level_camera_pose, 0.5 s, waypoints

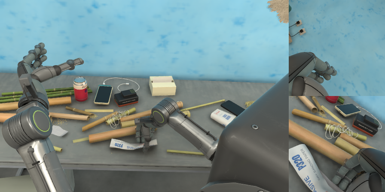R 36 818 828, -7 98 -17, -32 14 94, 46, tips 18 23 147, 25 88 149, 5 86 149, -15 89 145, -33 91 130. L -215 349 679, 50 -15 85, 86 0 -50, 114, tips 18 13 147, 25 -124 148, 5 -124 149, -15 -125 145, -33 -123 122. Camera 1641, 3 57 82, 100 -5 0
R509705457493598483468514594046t500500500i500500500m500500500r500500500l500500500 L446587420550485585586500450114t500500500i500500500m500500500r500500500l500500500

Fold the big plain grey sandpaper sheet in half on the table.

R510703455491599490471507596059t500496501i500504500m500514502r500504500l500504500
